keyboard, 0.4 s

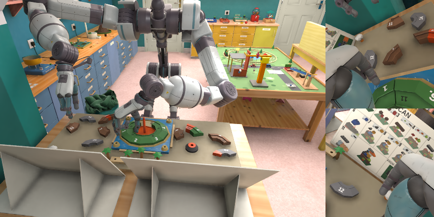R -398 487 787, 2 100 0, 0 0 -100, 33, tips 21 21 154, 21 95 155, 9 54 93. L -167 590 772, -1 100 -2, 97 1 26, 40, tips 21 -16 153, 22 -99 155, 9 -54 92. Base. Camera 648, 0 52 85, 100 0 0

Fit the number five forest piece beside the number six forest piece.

R> d42 f34 w13 k2 e24 l9 x7 thumb 0 3 0 index 1 -3 0 middle 0 0 1 L> d19 r65 w3 k1 e9 x2 thumb 0 -3 0 index 0 1 0 middle 0 -1 1
